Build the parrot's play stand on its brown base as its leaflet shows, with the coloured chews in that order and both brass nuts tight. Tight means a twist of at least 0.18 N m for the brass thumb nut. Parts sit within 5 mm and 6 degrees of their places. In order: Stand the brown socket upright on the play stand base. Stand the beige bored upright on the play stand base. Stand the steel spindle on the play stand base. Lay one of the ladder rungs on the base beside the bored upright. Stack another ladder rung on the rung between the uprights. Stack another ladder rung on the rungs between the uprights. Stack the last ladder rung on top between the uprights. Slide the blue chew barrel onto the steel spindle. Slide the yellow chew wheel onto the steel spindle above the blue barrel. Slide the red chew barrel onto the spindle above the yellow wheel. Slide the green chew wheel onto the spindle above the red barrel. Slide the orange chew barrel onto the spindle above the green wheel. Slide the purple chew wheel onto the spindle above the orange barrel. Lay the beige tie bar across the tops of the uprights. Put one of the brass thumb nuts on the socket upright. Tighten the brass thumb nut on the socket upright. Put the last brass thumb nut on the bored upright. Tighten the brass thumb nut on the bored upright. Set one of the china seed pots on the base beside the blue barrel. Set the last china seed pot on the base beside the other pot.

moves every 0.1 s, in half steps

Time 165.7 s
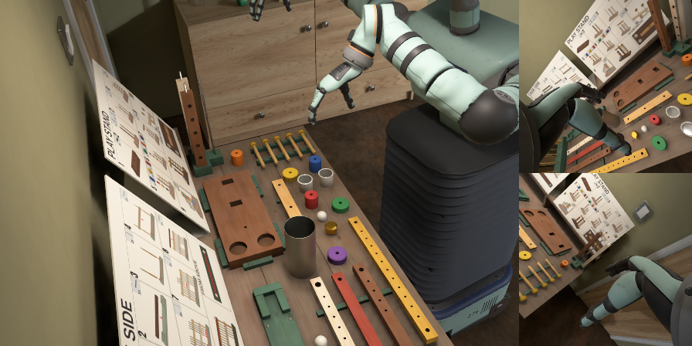C540 R496624570500600500410500456080t513490603i518589604m503590605e539619639 L525643473500600500590500544081t513510603i518411604m503410605e585617422

R504498499 L504498499
R504492499e496498498 L504492499e506488501
R506478501e499486498 L506478501e518460505
R508464502499500503500e497474499 L506464501499500503500e527438508
R508454502e497464499 L507452500e529428512
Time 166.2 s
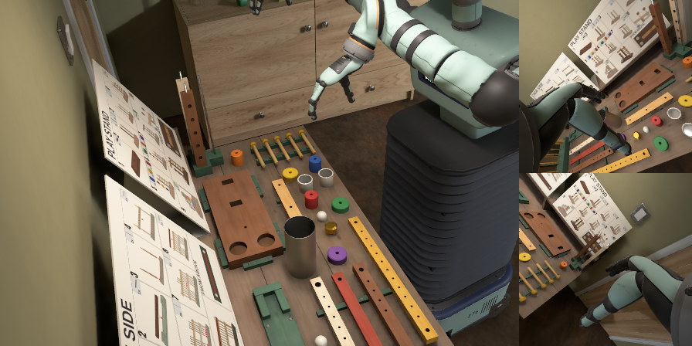C540 R496618570500600499410499456080t513490603i518589604m503590605e539616640 L525637473499600499590501545081t513510603i518411604m503410605e589609423

R507446503e492460496 L508444502e526426514
R504444499e490460492 L504446499e522434514
R501452497e494460494 L501452497e517444510
R501460497e501460497 L501460497e514452510
R501462497e502462499 L502464499e511456509
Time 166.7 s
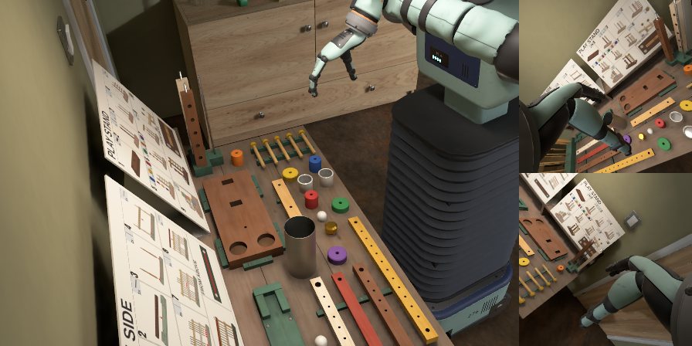C540 R496606571500600499410499456080t513490603i518589604m503590605e540604639 L525624473499600500590501545081t513510603i518411604m503410605e595591427

R503462498e502464499 L503462498e510458508
R504460499e502462499 L503458498e510456508
R504456499e501460497 L503458501e509454510
R503458498e501460497 L502462499e508456509
R501460497e501458497 L502462496e508458509
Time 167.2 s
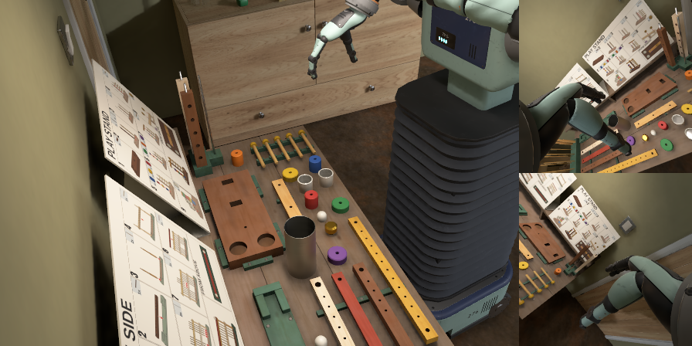C540 R496595571500600499410499456080t513490603i518589604m503590605e540593639 L525614473499600499590501545081t513510603i518411604m503410605e598578429

R501462497500500500500e502458499 L501462497e508458509
R501464497e502460499 L501466497e506458508
R501472497e507460503 L502472499502500499500e504460507
R501484497500500500500e504472502 L502484499e503474505
Le499492503
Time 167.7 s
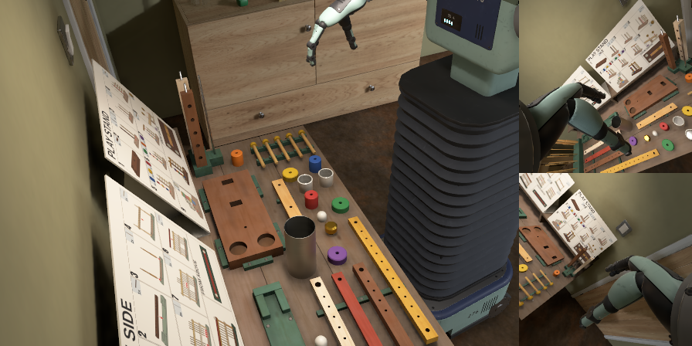C540 R496589570500600499410500456080t513490603i518589604m503590605e542582640 L525607473500600500590500544081t513510603i518411604m503410605e600567431

hold
hold
hold
hold
B503500498
